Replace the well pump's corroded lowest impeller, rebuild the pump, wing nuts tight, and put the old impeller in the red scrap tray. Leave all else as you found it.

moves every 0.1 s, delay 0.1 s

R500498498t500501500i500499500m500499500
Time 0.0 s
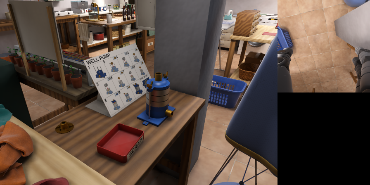C527 R637531642500600500423500436152t500408677i515590678m485590678e705451552

R503499494500499500500t500509500i500491500m500491500e502500499
R507501489500498500500t500512500i500488500m500488500e508496492
R516503479500496500500t500511499i500489499m500489499e519490482
R524506468500494500500t500508499i500490499m500490499e533491477
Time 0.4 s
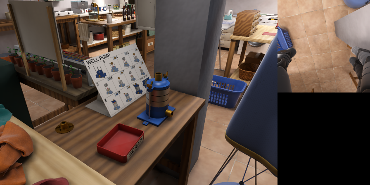C527 R640533638500600500425500434135t500420677i515578678m485578678e709448547

R530509460500492500500t500506500i500489500m500489500
R533510458500491500500t500506500i500488500m500488500
R532510458500491500500t500506500i500488500m500488500
R531510458500492500500t500507500i500488500m500488500e542502474
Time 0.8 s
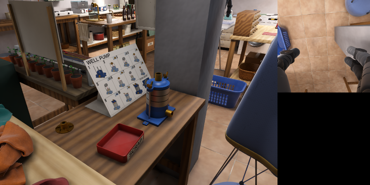C527 R654537621500600501434500425113t500428677i515564678m485564678e731448537

R532510457499492500500t500508500i500488500m500488500e537498468
R533510456499491499500t500509500i500488500m500488500e538503470
R533510457499491499500t500509500i500488500m500488500
R532511458499492500500t500509500i500488500m500488500
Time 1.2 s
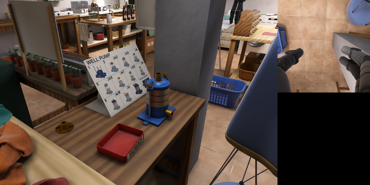C527 R668543602500600501445501417088t500439677i515549678m485549678e749450523

R532510458499492500500t500510500i500488500m500488500
R532510458499491499500t500510500i500488500m500488500e531505464
R532510458499491499500t500511500i500489500m500489500e524499456
R532509457499492499500t500512500i500495500m500495500e528506459
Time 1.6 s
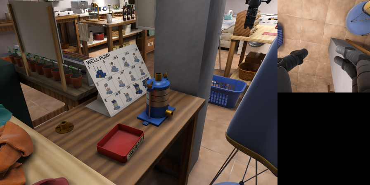C527 R683548584499600501456500410061t500451677i515535678m485535678e765453507

R532510458499492499500t500512500i500496500m500496500
R533510459499491499500t500512500
R533510458499491500500t500503499i500496499m500496499
R532510457499492500500t500511497i500489498m500489498
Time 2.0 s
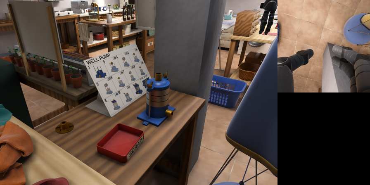C527 R697553566499600501468500405044t500464677i515531678m485531678e780461490

R531509458499492499500t500503500i500498500m500498500
R530509461500492499500t500512497i500493498m500493498e520516457
R524507468500493499500t500499501i500505501m500505501e515513463
R516504478499495499500
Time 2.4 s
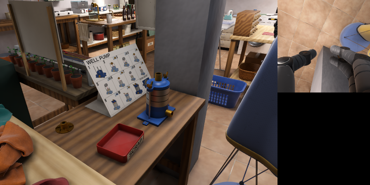C527 R710558550499600501479501402030t500473675i515525677m485525677e791469471

R508502489
R502500497t500498501
hold
hold
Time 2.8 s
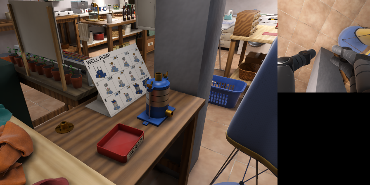C527 R713558547499600500481500402039t500468676i515530678m485530678e791470467

hold
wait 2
R498498499
hold
R499498499
